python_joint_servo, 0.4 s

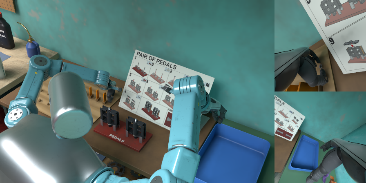R joints 26 134 26 106 120 -80 44, 422 -340 361, 0 0 -100, 97 -26 0, 96, tips 15 -12 123, 21 106 124, 4 106 125. L joints 118 44 -117 96 60 -69 92, 634 299 7, 1 0 -100, -85 -52 -1, 15, tips 17 -26 107, 18 -68 108, 6 -43 74. Torso joints 189. Base. Camera -293 -671 1067, 61 52 -60, 66 -75 1
right.servo_j([0.452, 2.343, 0.449, 1.857, 2.090, -1.389, 0.776])
right.gripper.move(0.096)
right.move_thumb(0.015, -0.012, 0.123)
right.move_index(0.021, 0.106, 0.124)
right.move_middle(0.004, 0.106, 0.125)
left.servo_j([2.067, 0.775, -2.048, 1.667, 1.041, -1.207, 1.612])
left.gripper.move(0.015)
left.move_thumb(0.017, -0.026, 0.107)
left.move_index(0.018, -0.068, 0.108)
left.move_middle(0.006, -0.043, 0.074)
torso.move(0.189)
base.move(0.000, 0.000, 0.000)

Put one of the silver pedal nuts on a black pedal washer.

right.servo_j([0.450, 2.344, 0.450, 1.855, 2.091, -1.390, 0.775])
left.servo_j([2.076, 0.765, -2.078, 1.661, 1.048, -1.187, 1.623])
left.gripper.move(0.014)
left.move_index(0.017, -0.067, 0.108)
left.move_middle(0.006, -0.043, 0.073)
